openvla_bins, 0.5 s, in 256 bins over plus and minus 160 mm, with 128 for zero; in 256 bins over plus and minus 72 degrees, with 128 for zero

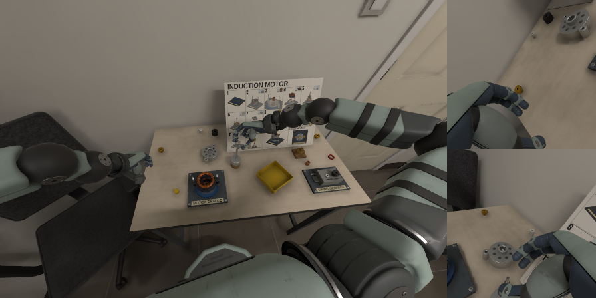R 61 -22 558, -46 78 42, -59 -63 51, 32, tips 13 17 104, 20 62 105, 5 61 105, -8 34 56. L -270 77 518, -1 64 77, -4 77 -64, 40, tips 13 -15 104, 19 -68 105, 5 -67 105, -8 -34 54. Base. Head -16 51. Camera 561, 0 -63 -78

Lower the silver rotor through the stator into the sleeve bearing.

125 138 140 128 128 128 101 128 128 128 128 128 128 128 128 128 128 128 128 128 128 128 128 128 128 151 128 128 128 128 128 128 128 128 128 128 128 128 128 128 128 128 128
